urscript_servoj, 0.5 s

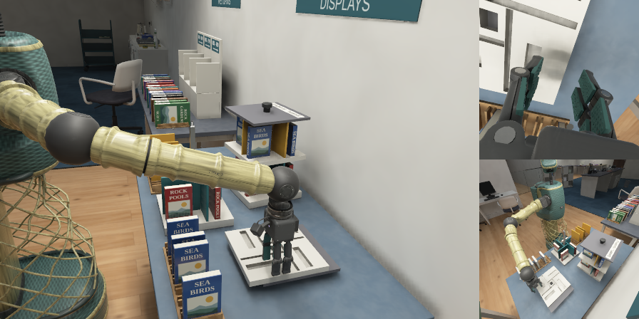R joints 106 72 55 62 -78 -74 -7, 705 -877 95, 2 0 -100, -10 -99 0, 54. Torso joints 602. Base. Camera 275 -1562 725, 38 84 -39, 92 -40 4
servoj([1.8458, 1.2619, 0.9670, 1.0866, -1.3563, -1.2878, -0.1233])
rq_move(133)
set_torso([0.602])
set_base([0.000, 0.000, 0.0000])

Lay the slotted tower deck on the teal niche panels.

servoj([1.7664, 1.2473, 1.0073, 1.0779, -1.3504, -1.2682, -0.1148])
set_torso([0.605])
set_base([0.000, 0.000, 0.0002])
